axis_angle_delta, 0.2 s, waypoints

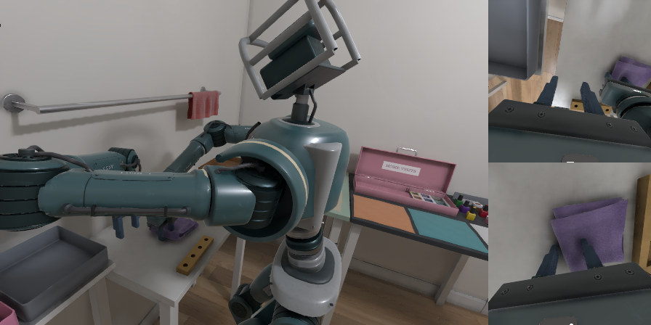R 416 8 20, 7 -21 -98, 0 -98 21, 43. L 419 167 137, 1 -1 -100, 1 -100 1, 44. Base. Camera -58 582 586, 32 -88 -36, -92 -38 10

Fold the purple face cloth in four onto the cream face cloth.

right position: 0.0 -0.4 0.0; rotation: 0.98 0.19 -0.08 0.3; gripper: 4.1
left position: 0.0 0.0 0.0
base: 0.0 0.0 0.0
